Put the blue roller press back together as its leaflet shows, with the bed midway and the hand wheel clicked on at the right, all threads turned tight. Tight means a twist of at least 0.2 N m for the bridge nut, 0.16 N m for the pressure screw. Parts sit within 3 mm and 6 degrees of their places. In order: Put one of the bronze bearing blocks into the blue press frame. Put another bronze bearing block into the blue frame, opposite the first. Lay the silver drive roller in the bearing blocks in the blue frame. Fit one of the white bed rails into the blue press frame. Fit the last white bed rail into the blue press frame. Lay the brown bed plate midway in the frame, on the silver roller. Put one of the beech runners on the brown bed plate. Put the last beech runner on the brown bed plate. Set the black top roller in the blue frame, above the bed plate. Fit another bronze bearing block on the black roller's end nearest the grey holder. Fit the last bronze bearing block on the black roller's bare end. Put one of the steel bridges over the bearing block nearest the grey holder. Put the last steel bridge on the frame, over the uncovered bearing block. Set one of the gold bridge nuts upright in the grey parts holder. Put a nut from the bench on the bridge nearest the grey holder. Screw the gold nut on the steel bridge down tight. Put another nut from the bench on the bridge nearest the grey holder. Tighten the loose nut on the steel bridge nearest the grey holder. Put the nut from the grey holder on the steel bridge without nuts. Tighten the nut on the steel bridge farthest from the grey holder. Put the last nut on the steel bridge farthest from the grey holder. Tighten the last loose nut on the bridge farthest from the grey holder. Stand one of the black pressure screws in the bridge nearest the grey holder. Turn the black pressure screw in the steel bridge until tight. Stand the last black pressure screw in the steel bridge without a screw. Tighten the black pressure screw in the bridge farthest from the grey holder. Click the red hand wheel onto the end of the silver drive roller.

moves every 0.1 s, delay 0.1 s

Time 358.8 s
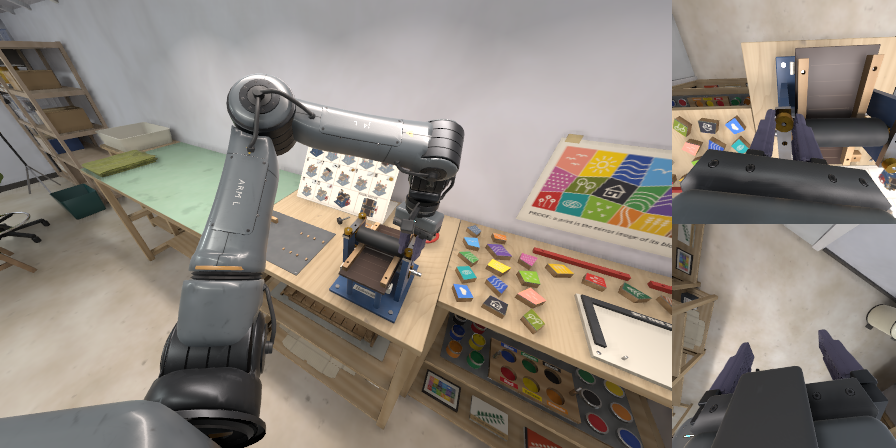C536 R574588152500600500512500401094e510515113 L546603355500600500429500571023e472520347 E583536

L500499500500549500500
L500499500501553500500
L500499500501554500500e499495496
L500499500500554500490e499500501
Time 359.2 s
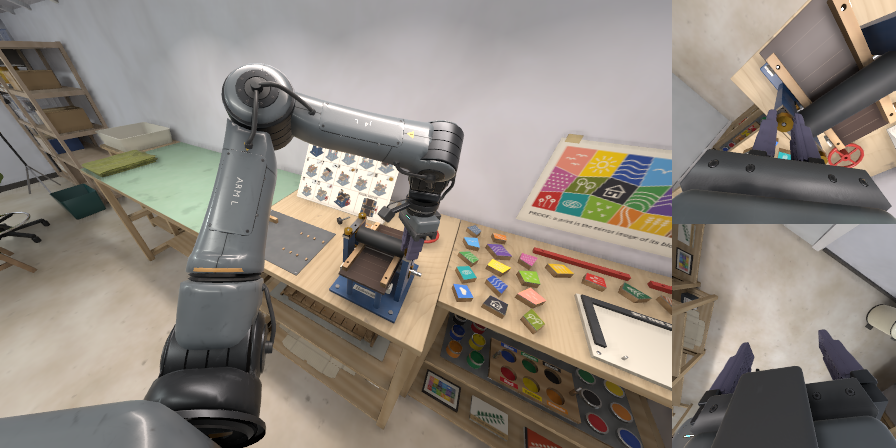C536 R574588152500600500512500401094e510515113 L546603355500600500495500600022e472517344 E583536

L500499500500554500500e499501501
L500499500500553500500e499501500
L500499500500553500500e499501501
L500499500500554499500
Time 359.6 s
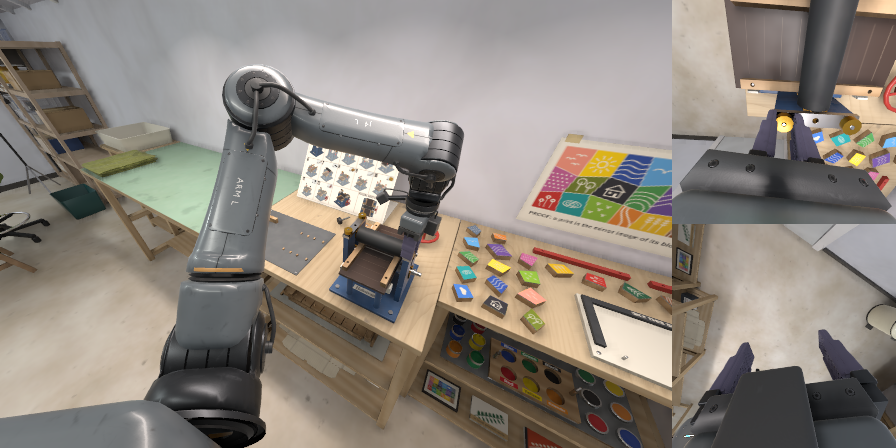C536 R574588152500600500512500401094e510515113 L546603355500600500570500572022e472518344 E583536

L500499500500554499500e499499500
L500499500501554500500
L500499500501554499500e499501501
L500499500500553499500e498502502
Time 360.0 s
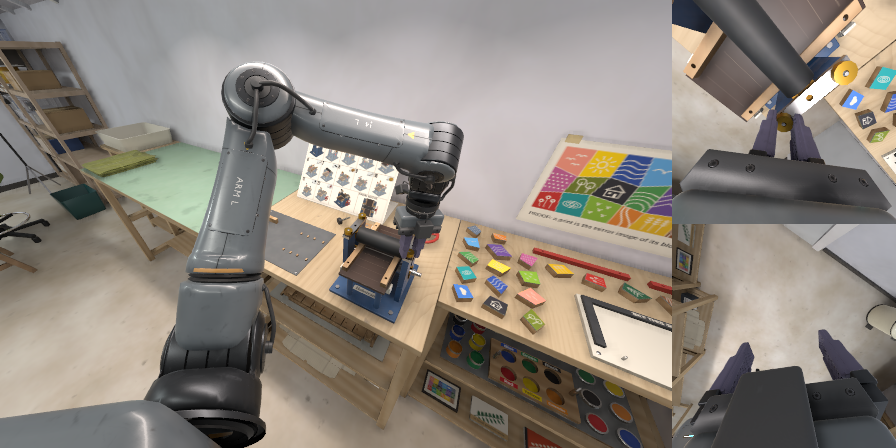C536 R574588152500600500512500401094e510515113 L546603355500600500600500497022e472517344 E583536

L500499500500553500500e499502502
L500499500500554500500
L500499500500554500500e499501501
L500499500500554499500
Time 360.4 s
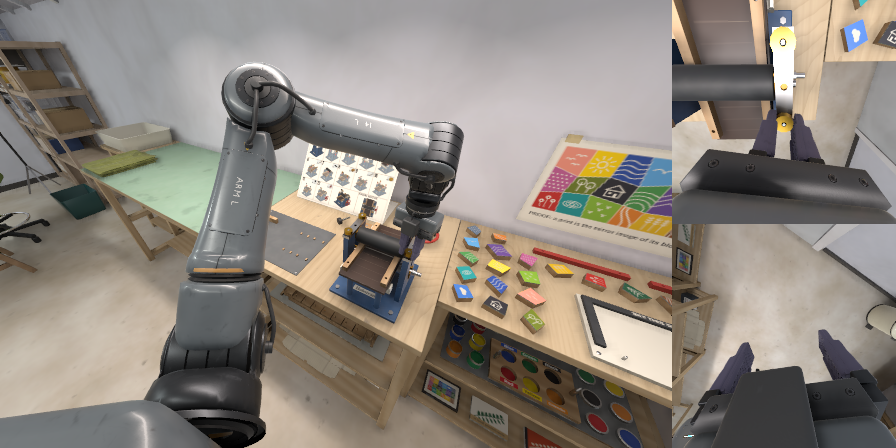C536 R574588152500600500512500401094e510515113 L546603355500600500566500425022e472517344 E583536

L500499500500554499500e499501501
L500499500500554500500e499500500
L500499500500554500500e499501501
L500499500500554500500e499500500
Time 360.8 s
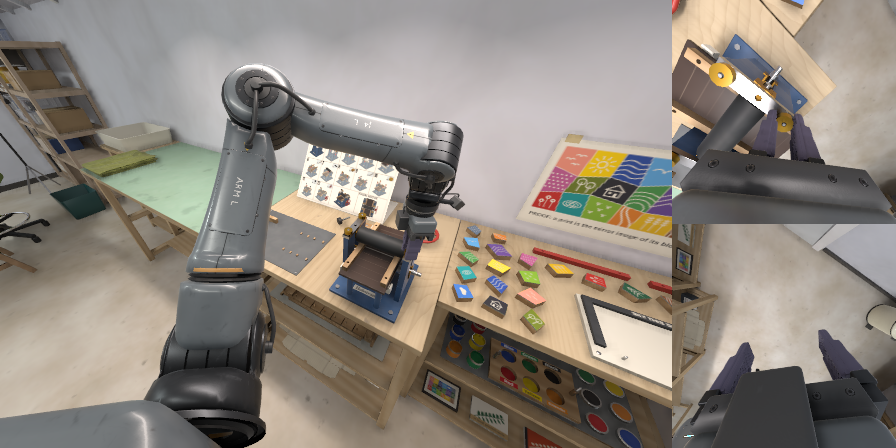C536 R574588152500600500512500401094e510515113 L546603355500600500490500401022e472517344 E583536

L500499500500553500500e499501501
L500499500500553500500e499499500
L500499500500554499500e499501501
L500499500500554499500e499500500
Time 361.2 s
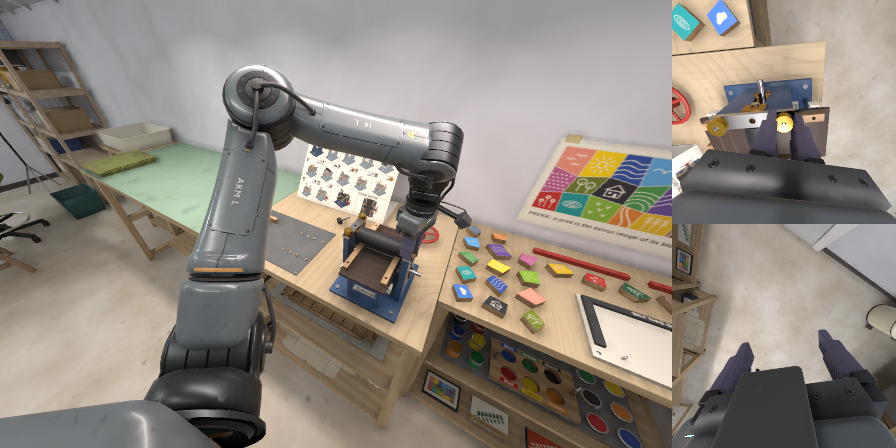C536 R574588152500600500512500401094e510515113 L546603355500600500420500440022e472518344 E583536

L500499500501554499510
L500499500501554499500
L500499500500541500500
L500498500500519500500
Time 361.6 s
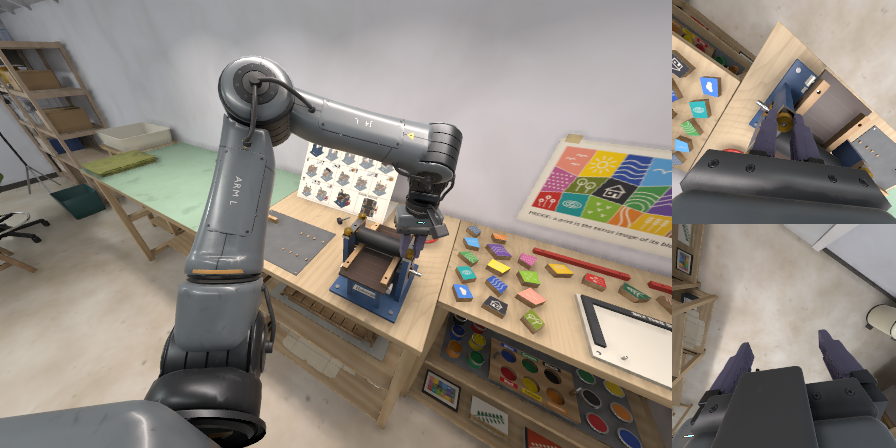C536 R574588152500600500512500401094e510515113 L546603355500600500401500515022e472515342 E583536

hold
L500500500
L500501500500500500500
hold
L500500500
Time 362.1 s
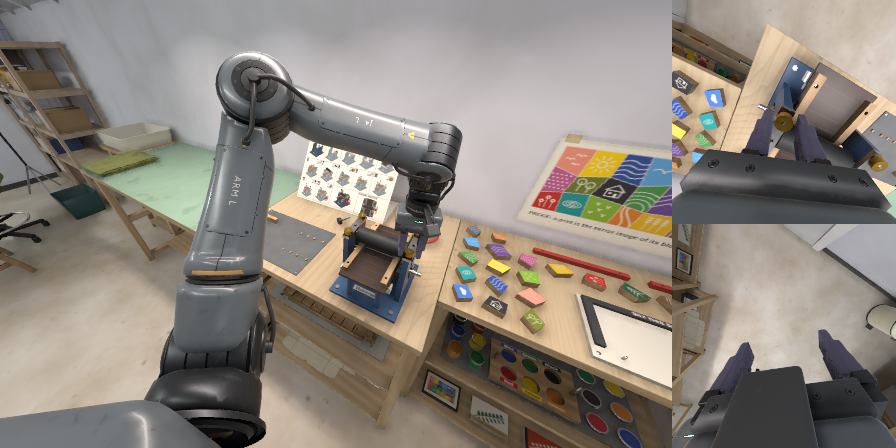C536 R574588152500600500512500401094e510515113 L546603355500600500403500525032e472514341 E583536

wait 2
L500500500500477500500
L500500500500454500500
L500500500500446500500e499513513
L500500500500445500500
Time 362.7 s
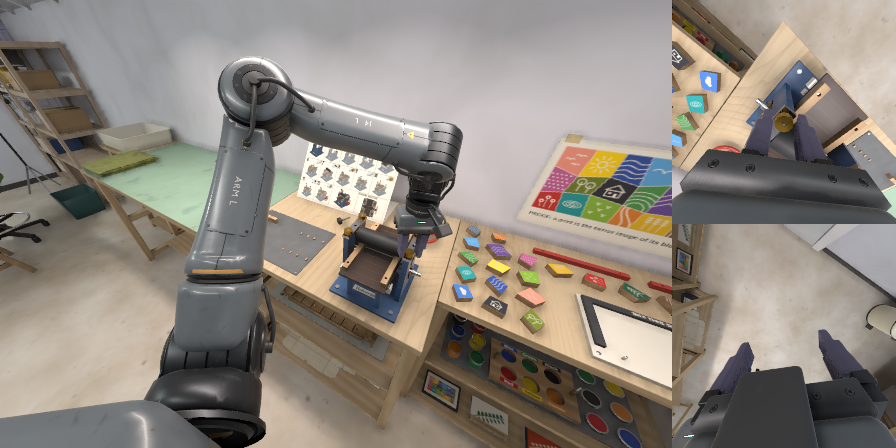C536 R574588152500600500512500401094e510515113 L546603355500600500400500490032e472516343 E583536

L500500500499445500500
L500500500499446500500
L500500500500446500500e500502502
L500500500500446500500e500498499
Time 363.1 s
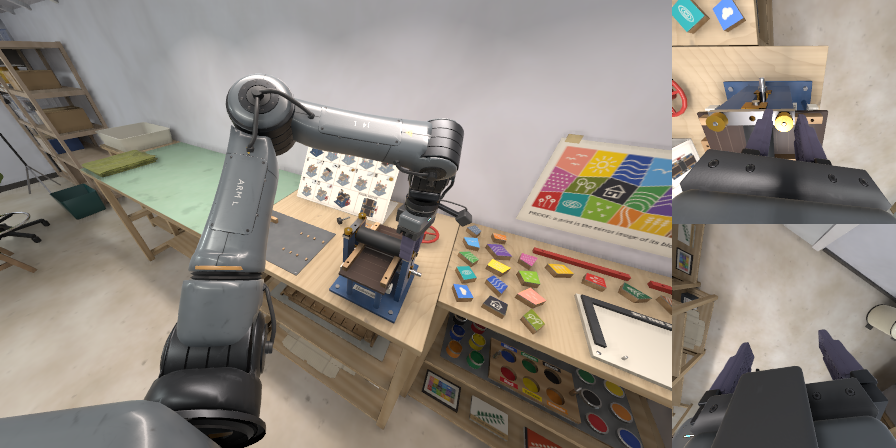C536 R574588152500600500512500401094e510515113 L546603355501600499441500420032e472521348 E583536

L500500500500445500500e500497498
L500500500500445500500
L500500500500445500500e500499499
L500500500500445500500
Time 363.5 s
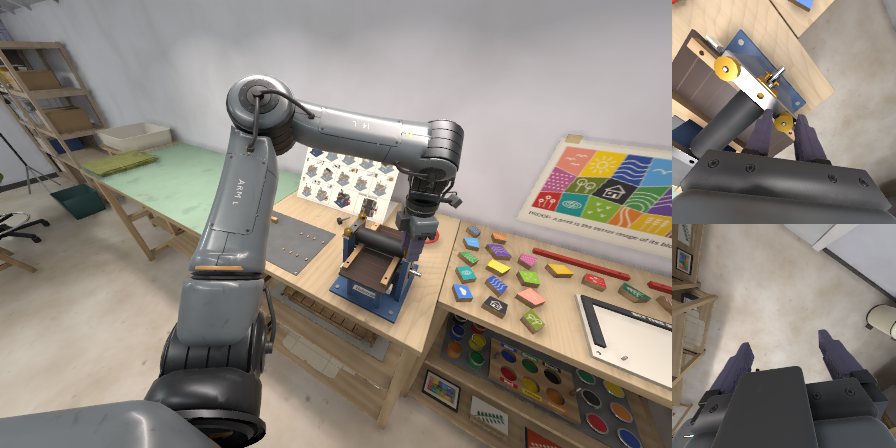C536 R574589152500600500512500401094e510515113 L546603355501600500530500405032e472521347 E583536

L500499500500446500500e500500499
L500500500499446500500e500499499
L500500500500446500500e500498498
L501500500500446500500e500499500
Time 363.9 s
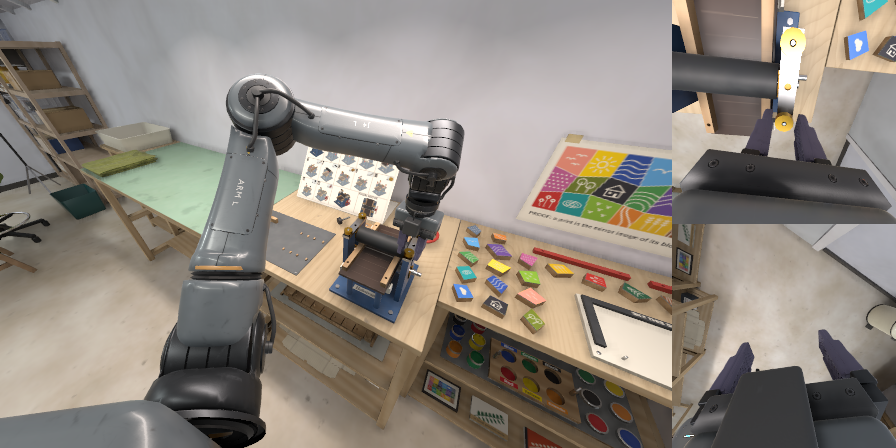C536 R574588152500600500512500401094e510515113 L546603355500600500586500449032e472521347 E583536

L500500500500445500500e500501501
L500500500500445500500e500500500
L500500500499446500500
L500500500499446500500e500499499
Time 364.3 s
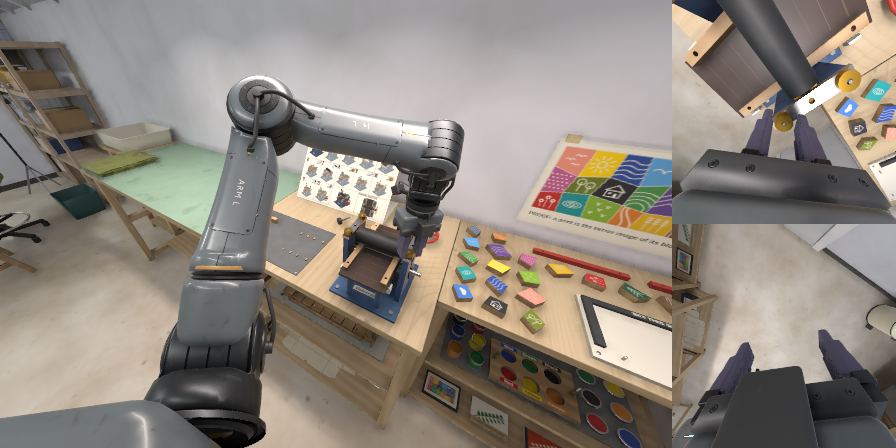C536 R574588152500600500512500401094e510515113 L546603355500600500595500530032e472521347 E583536

L500500500500445500500
L500500500500445500500e500499499
L500500500500446500500e500499499
L500500500500446500500e500498498
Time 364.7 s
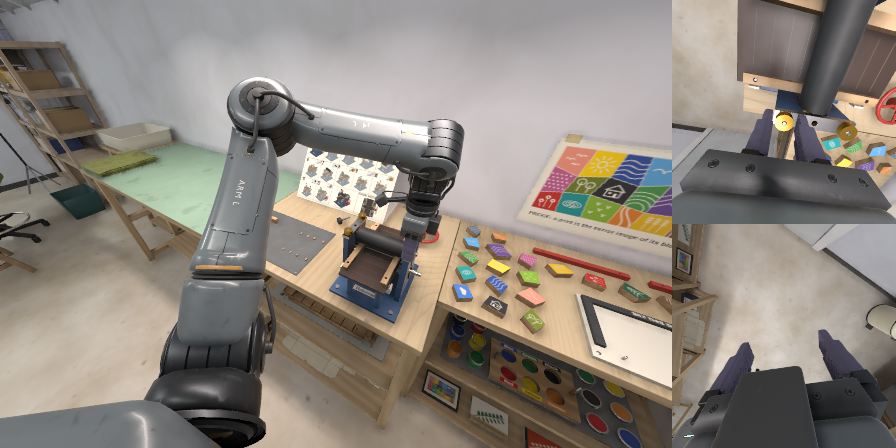C536 R574588152500600500512500401094e510515113 L546603355501600500541500591032e472521347 E583536

L500500500499445500500e500499499
L500500500499445500483
L500500500500445500500e500501501
L500500500500450500500
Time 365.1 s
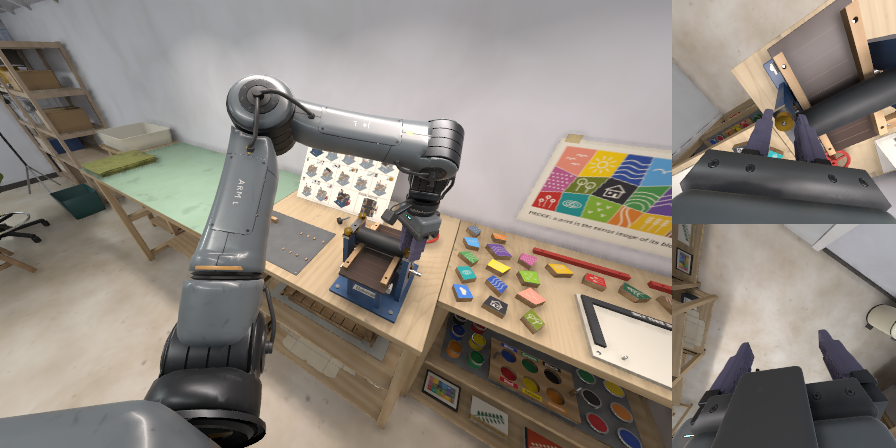C536 R574588152500600500512500401094e510515113 L546603355501600500460500592032e472521348 E583536

L500500500500469500500
L500501501500493500500
L500501500500521500500e500494495
L500500500500544500500
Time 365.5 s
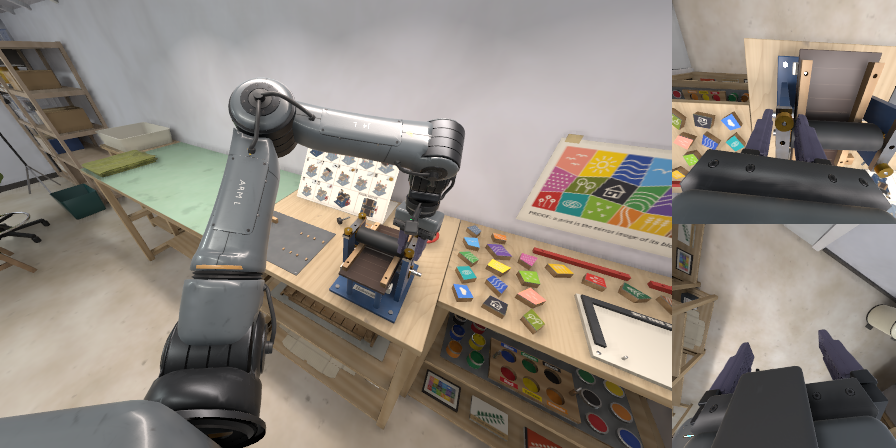C536 R574588152500600500512500401094e510515113 L546603355500600500423500564032e472522348 E583536

L500500500500553500500
L500500500500554500500e500494495
L500500500500554500500
L500499500500554500500e500497497
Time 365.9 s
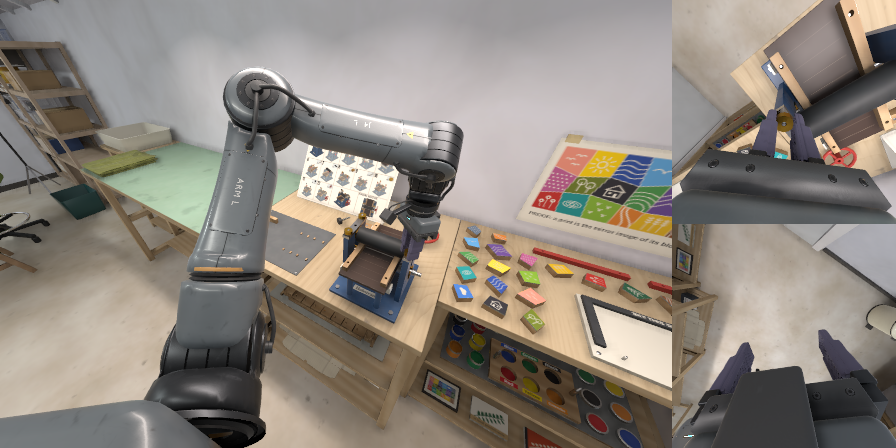C536 R574588152500600500512500401094e510515113 L546603355501600500487500599022e472518345 E583536

L500499500500554500490e499503502
L500499500501554500500
L500499500501554500500e499499500
L500499500500554500500
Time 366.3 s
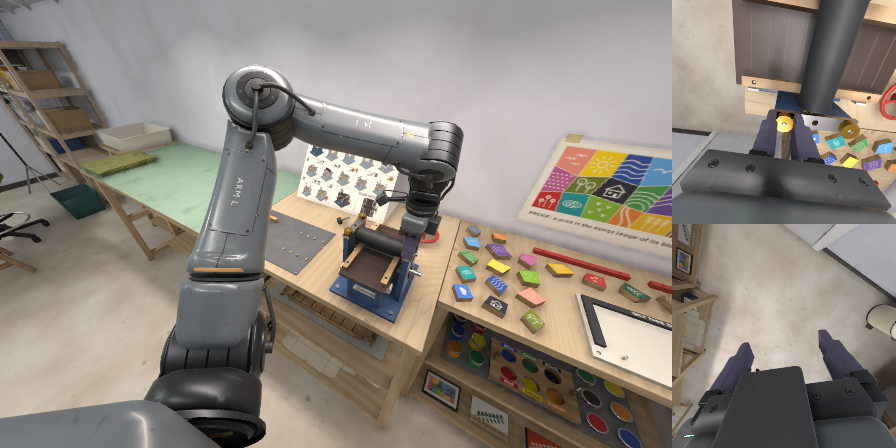C536 R574588152500600500512500401094e510515113 L546603355500600500564500577022e472517344 E583536

L500499500500554500500e499501501
L500499500501554499500
L500499500501554499500e499501501
L500499501500554500500
